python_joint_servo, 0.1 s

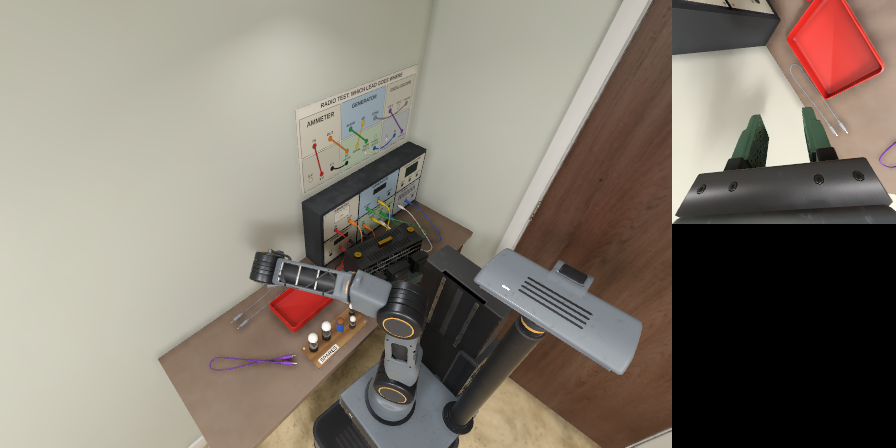R joints 59 -1 99 -37 72 -23, 173 -405 263, -40 -46 -79, 33 73 -59, 42. Torso joints 365. Base. Camera 435 188 1039, -46 -57 -68, -79 62 1
arm.servo_j([1.036, -0.017, 1.728, -0.653, 1.263, -0.408])
arm.gripper.move(0.042)
torso.move(0.365)
base.move(0.000, 0.000, 0.000)

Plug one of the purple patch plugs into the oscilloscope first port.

arm.servo_j([0.960, 0.076, 1.723, -0.595, 1.424, -0.335])
